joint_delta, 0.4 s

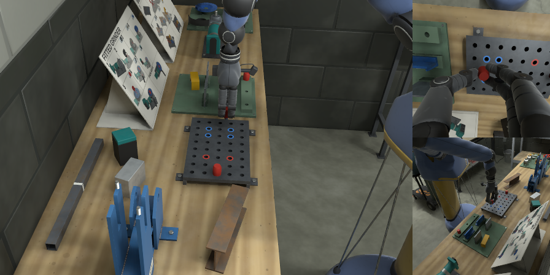R joints -36 124 22 130 -60 9 79, 550 -433 92, -1 -1 -100, 33 94 -1, 11, tips 0 -16 176, 15 18 178, -15 17 178. Torso joints 604. Camera 957 667 868, -24 -76 -61, -96 28 3

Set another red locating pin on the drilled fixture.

R415601585460548524581489t500524487i500480491m500481491 T499
